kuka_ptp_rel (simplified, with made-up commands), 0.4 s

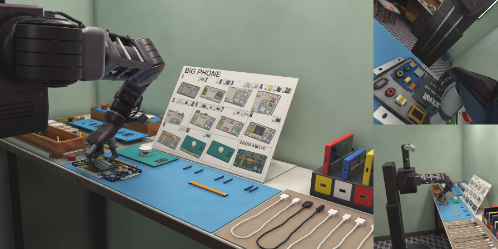R joints 87 -17 -128 52 147 -80 -129, 380 130 13, -3 0 -100, -100 0 3, 33, tips 13 8 93, 13 71 93, 5 38 52, -9 36 47, -19 35 43. Torso joints 640. Base. Camera -247 -711 387, 74 63 -24, 65 -76 3

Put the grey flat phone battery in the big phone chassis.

PTP_REL {A1 -0.55, A2 -0.09, A3 -0.08, A4 -0.51, A5 -0.29, A6 -0.01, A7 -0.20}
GRIP(18.5)
